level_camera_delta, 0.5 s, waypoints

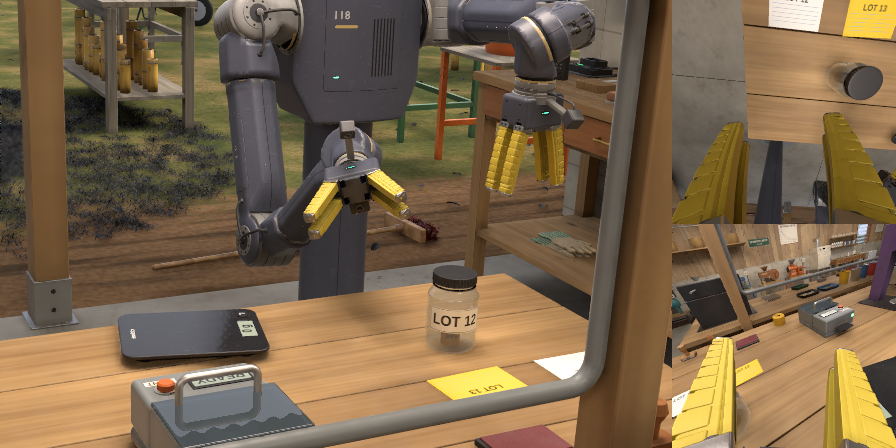R 54 493 1636, 3 17 -98, -96 27 2, 110. L 326 464 1750, 0 100 1, -79 1 -61, 92. Camera 693, 1 29 96, 100 -4 0

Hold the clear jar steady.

R612591567493448529501 L495524454499493500499
